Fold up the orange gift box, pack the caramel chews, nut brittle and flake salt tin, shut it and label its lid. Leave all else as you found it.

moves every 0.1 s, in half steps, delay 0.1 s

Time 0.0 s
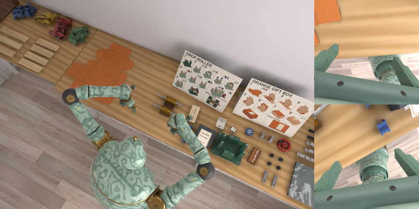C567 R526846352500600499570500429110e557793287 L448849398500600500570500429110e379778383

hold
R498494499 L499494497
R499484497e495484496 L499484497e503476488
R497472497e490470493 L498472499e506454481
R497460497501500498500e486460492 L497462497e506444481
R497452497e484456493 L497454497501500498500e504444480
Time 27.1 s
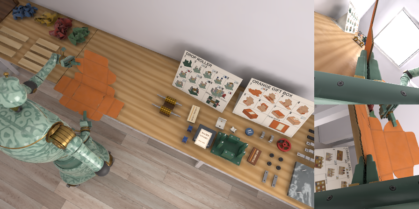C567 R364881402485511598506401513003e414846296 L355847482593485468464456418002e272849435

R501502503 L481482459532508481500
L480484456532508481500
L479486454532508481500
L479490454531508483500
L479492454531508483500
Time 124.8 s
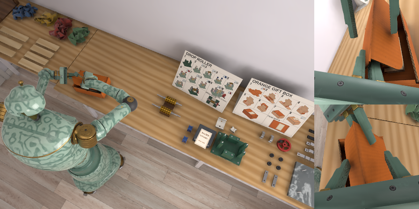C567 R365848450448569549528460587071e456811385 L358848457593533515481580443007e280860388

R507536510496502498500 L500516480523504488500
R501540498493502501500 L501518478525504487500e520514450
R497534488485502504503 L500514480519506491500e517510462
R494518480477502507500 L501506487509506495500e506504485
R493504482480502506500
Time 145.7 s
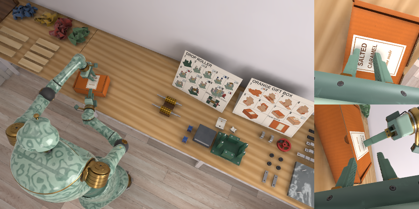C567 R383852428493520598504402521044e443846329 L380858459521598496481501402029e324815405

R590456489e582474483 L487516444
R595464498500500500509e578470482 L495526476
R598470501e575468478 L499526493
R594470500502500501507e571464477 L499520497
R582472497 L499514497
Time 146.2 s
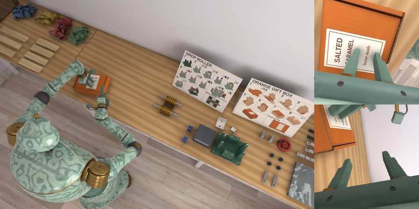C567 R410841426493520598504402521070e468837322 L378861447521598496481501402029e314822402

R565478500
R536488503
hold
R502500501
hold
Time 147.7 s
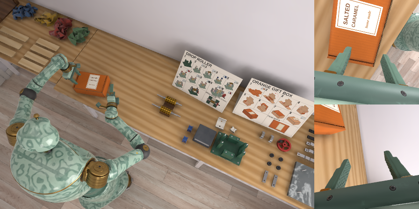C567 R421837426492520598504402520070e474833319 L354841448521598497481501402070e293812403

L437474503
L464484502
hold
hold
hold
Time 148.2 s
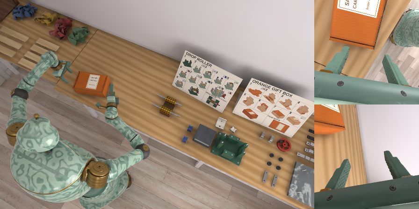C567 R422837426493520598504402520070e474833319 L345838449521598496481500402070e287809402

hold
hold
hold
hold
hold
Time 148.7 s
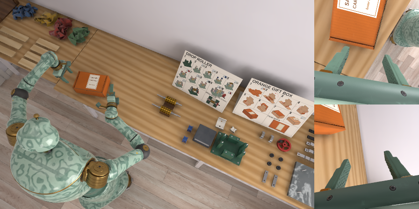C567 R421837426493520598504402520070e474833319 L345838449521598496481500402070e287809402

hold
hold
hold
hold
hold
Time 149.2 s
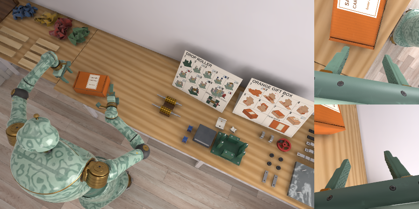C567 R421837426493520598504402520070e474833319 L345838449521598496481500402070e287809402

done
